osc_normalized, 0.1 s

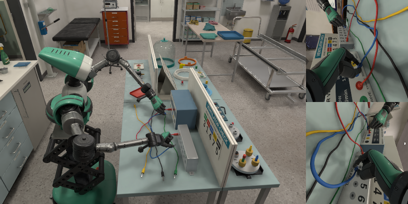R 596 -354 57, 66 -8 -75, 14 99 1, 0, tips 0 43 120, 21 54 124, 7 45 63, -10 43 56, -22 42 51. L 634 -10 57, 66 -5 -75, 7 100 0, 1, tips 15 -35 124, 16 -58 126, 7 -45 63, -10 -43 56, -22 -42 51. Base. Camera 317 -1242 953, 16 83 -53, 98 -19 1

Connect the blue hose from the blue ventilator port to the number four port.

[0.002, 0.000, 0.000, 0.003, 0.000, 0.005, 1.00, 0.019, -0.014, 0.011, -0.005, 0.016, 0.012, 0.000, 0.000, 0.000, 0.000, 0.000, 0.000, 0.000, 0.000, 0.000, 0.000, -0.001, -0.002, 0.002, 0.001, -0.007, 0.99, -0.003, 0.031, 0.012, -0.007, -0.029, 0.013, 0.000, 0.000, 0.000, 0.000, 0.000, 0.000, 0.000, 0.000, 0.000, 0.000, 0.000, 0.000]
